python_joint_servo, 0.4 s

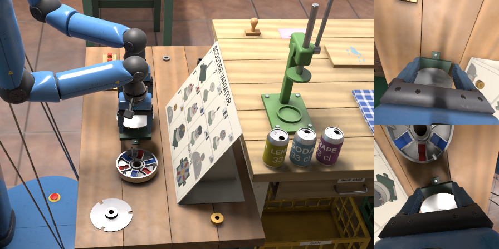R joints -13 -3 98 1 -95 -73, 406 -135 55, 0 2 -100, -100 6 0, 74. L joints -33 6 87 1 -93 -60, 413 1 55, 0 -1 -100, 100 -4 0, 80. Torso joints 830. Base. Camera 357 -1367 1169, 12 74 -66, 99 -12 6
right.servo_j([-0.231, -0.059, 1.712, 0.018, -1.650, -1.274])
right.gripper.move(0.074)
left.servo_j([-0.568, 0.103, 1.527, 0.010, -1.620, -1.044])
left.gripper.move(0.080)
torso.move(0.830)
base.move(0.000, 0.000, 0.000)

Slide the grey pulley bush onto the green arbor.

right.servo_j([0.021, -0.105, 1.822, 0.015, -1.712, -0.963])
right.gripper.move(0.080)
left.servo_j([-0.334, 0.130, 1.547, 0.059, -1.631, -0.978])
